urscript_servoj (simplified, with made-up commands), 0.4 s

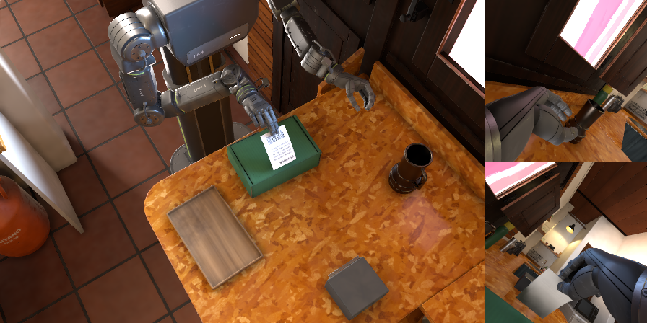R joints -4 9 -65 124 -83 -70 65, 377 17 188, 82 -6 -57, 57 -4 82, 0, tips 13 34 104, 20 43 105, 6 43 104, -9 36 47, -18 35 43. L joints -28 23 -1 134 -36 -42 137, 440 288 170, 91 -34 -25, -35 -94 -1, 20, tips 12 -23 105, 18 -56 105, 3 -55 105, -10 -56 102, -23 -58 91. Torso joints 865. Base. Camera 938 -367 1307, -42 21 -89, 52 85 -5
right: servoj([-0.0756, 0.1638, -1.1279, 2.1701, -1.4510, -1.2221, 1.1366])
right: rq_move(255)
right: set_thumb([0.013, 0.034, 0.104])
right: set_index([0.020, 0.043, 0.105])
right: set_middle([0.006, 0.043, 0.104])
right: set_ring([-0.009, 0.036, 0.047])
right: set_little([-0.018, 0.035, 0.043])
left: servoj([-0.4897, 0.4036, -0.0109, 2.3414, -0.6230, -0.7278, 2.3839])
left: rq_move(192)
left: set_thumb([0.012, -0.023, 0.105])
left: set_index([0.018, -0.056, 0.105])
left: set_middle([0.003, -0.055, 0.105])
left: set_ring([-0.010, -0.056, 0.102])
left: set_little([-0.023, -0.058, 0.091])
set_torso([0.865])
set_base([0.000, 0.000, 0.0000])

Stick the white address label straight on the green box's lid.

right: servoj([-0.0843, 0.1555, -1.1459, 2.1475, -1.4870, -1.2349, 1.1405])
right: set_thumb([0.014, 0.046, 0.099])
right: set_index([0.018, 0.037, 0.103])
right: set_middle([0.005, 0.037, 0.101])
right: set_little([-0.018, 0.034, 0.043])
left: rq_move(191)
left: set_middle([0.003, -0.056, 0.105])
left: set_little([-0.023, -0.057, 0.091])
